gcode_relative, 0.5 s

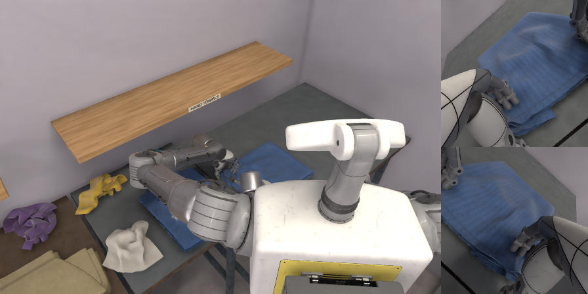R 530 96 30, -4 3 -100, 80 -60 -5, 59, tips 12 13 134, 25 88 136, 7 89 135, -11 89 132. L 680 238 29, -3 4 -100, -59 81 5, 59, tips 12 -13 134, 25 -88 135, 6 -88 135, -12 -89 131. Base. Camera -363 199 1139, 74 5 -67, 6 -100 0

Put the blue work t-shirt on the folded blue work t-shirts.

T1 G91 G1 X8.1 Y-9.4 Z0.0 A0.0 B0.0 C0.0 S59.4
T2 G91 G1 X8.4 Y-10.1 Z0.3
